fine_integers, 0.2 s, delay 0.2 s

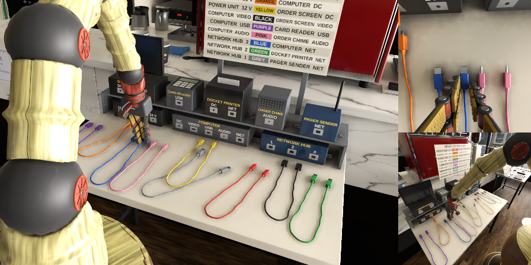R 534 446 32, 17 7 -98, 40 -92 0, 14. Base. Camera -83 -434 682, 62 60 -51, 71 -70 3
53435,44580,3215,-30267,-6258,-2901,1379,0,0,0

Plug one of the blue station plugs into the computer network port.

53821,43819,11937,-30268,-6253,-2900,0,-2,1,0
